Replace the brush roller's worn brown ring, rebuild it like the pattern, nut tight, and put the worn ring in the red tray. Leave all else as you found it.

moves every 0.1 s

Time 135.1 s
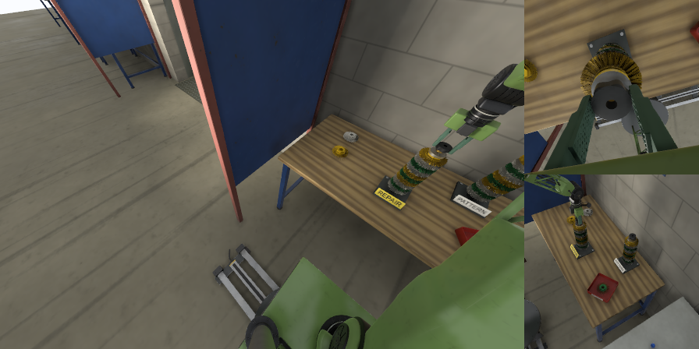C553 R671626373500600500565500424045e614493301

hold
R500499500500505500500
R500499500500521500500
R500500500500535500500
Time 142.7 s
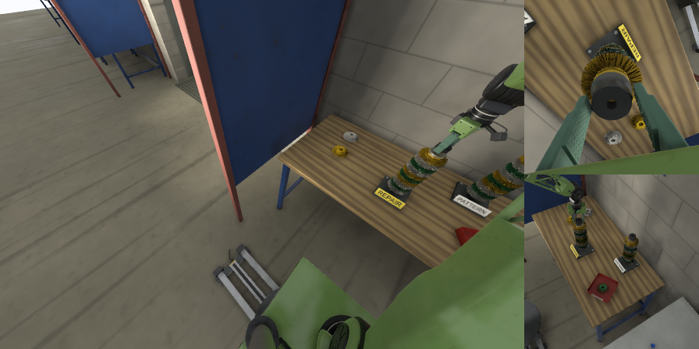C553 R671626373500600500414500449055e614493301

R500500500500459500500
R500500500500458500500
R500500500500458500500
R500500500500459500500
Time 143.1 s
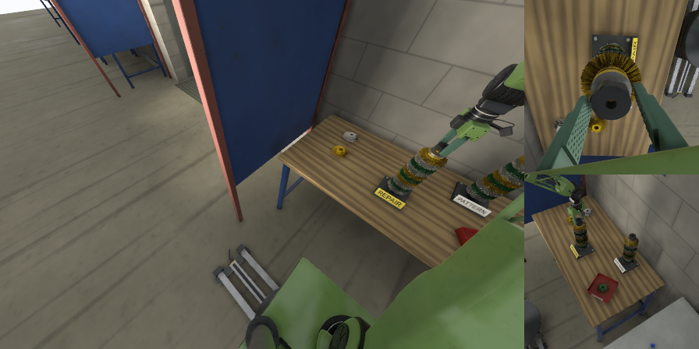C553 R671626373500600500460500408055e614493301

R500500500500459500500
R500500500500459500500
R500500500500459500500
R500500500500459500500
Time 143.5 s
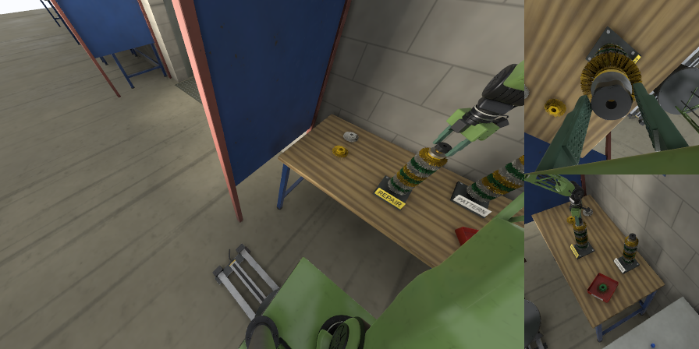C553 R671626373500600500521500402055e614493301

R500500500500459500500
R500500500500464500500
R500500500500479500500
R500500500500493500479
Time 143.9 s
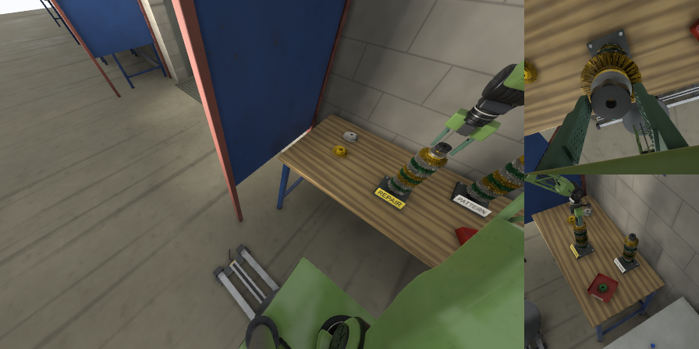C553 R671626373500600500565500424055e614493301

hold
hold
hold
hold
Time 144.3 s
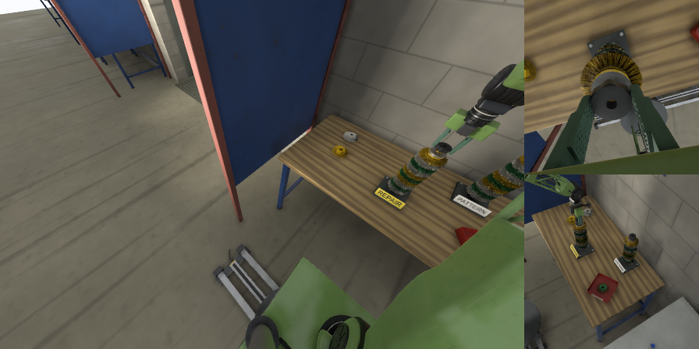C553 R671627373500600500565500424046e614493301

hold
R500499500501506500500
R500499500501521500500
R500499500500535500500
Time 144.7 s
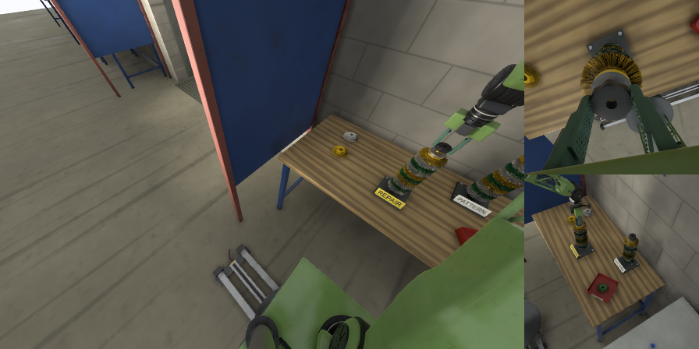C553 R671627373500600500554500416046e614493301

R500499500500541500500
R500499500501541500500
R500499500500541500500
R500499500500541500500
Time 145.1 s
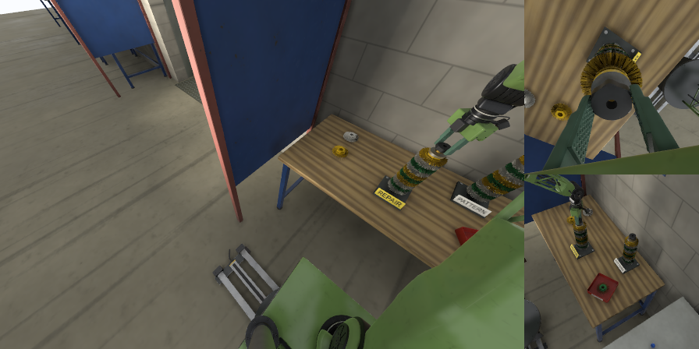C553 R671627373500600499496499400046e614493301

R500499500501542500500
R500499500500542500500
R500499500500541500500
R500499500500541500500
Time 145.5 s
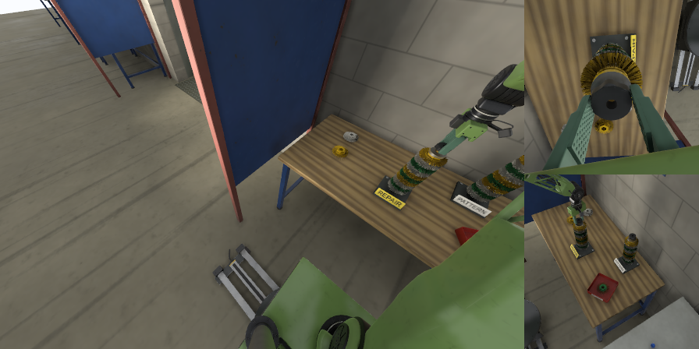C553 R671627373500600500438500422046e614493301

R500499500500541500500
R500499500500541499500
R500499500500542500500
R500499500500542500500
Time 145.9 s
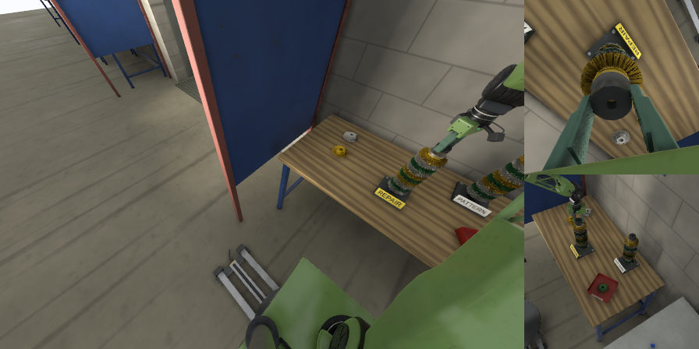C553 R671627373499600500404499473046e614493301

R500499500500541499500
R500499500500541500500
R500499500500541500500
R500499499500541499500
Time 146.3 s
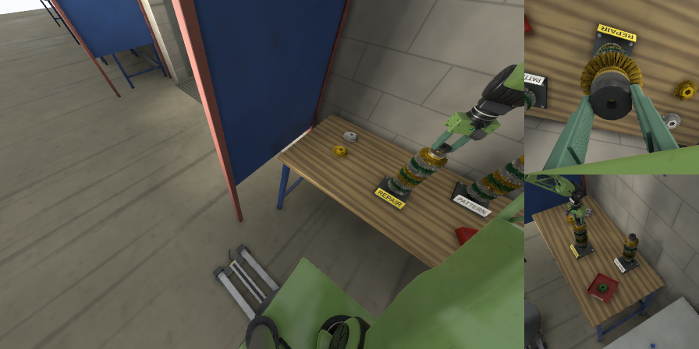C553 R671627373500600500406500534046e614493301

R500499500500542500500
R500499500500542500500
R500499500500541500500
R500499499500541500500
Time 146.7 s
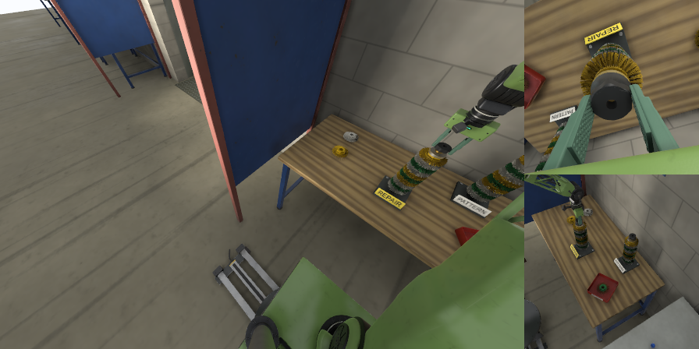C553 R671627373500600500443500582046e614493301

R500499499500542500500
R500499499499542500500
R500499500499541500500
R500499500500541500500
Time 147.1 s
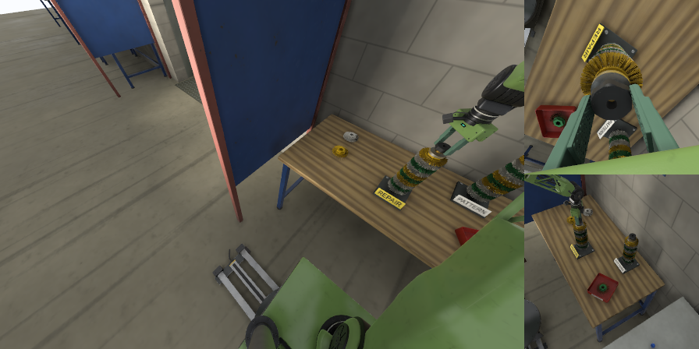C553 R671627373500600500502500600046e614493301

R500499499500541500500
R500499499499542500500
R500499499499542500500
R500499500500541500500
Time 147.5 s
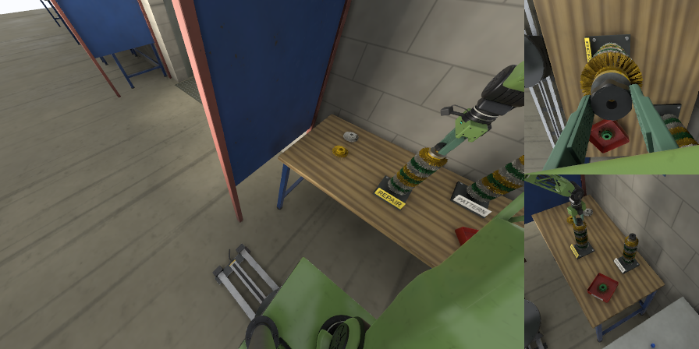C553 R671627373500600500561500580046e614493301

R500499499500541500500
R500499499500542500500
R500499499500542500500
R500499499500541501500
